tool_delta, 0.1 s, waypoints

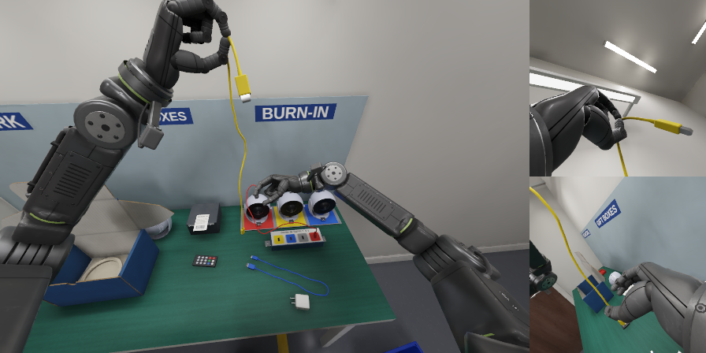R -9 353 344, -73 34 -59, -62 3 78, 26, tips 12 20 105, 20 58 106, 5 59 105, -8 34 56, -18 33 50. L -46 2 303, 90 -1 43, -5 99 12, 0, tips 15 -33 91, 16 -44 92, 6 -38 54, -9 -35 48, -18 -34 44. Base. Camera 1461, 0 63 78, 100 0 0

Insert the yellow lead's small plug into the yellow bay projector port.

R461512519511501496499t500499500m500501500r500500500l501500499 L500500500500500500501t501495497i501504498m500500500r500500500l500500501 B500500500
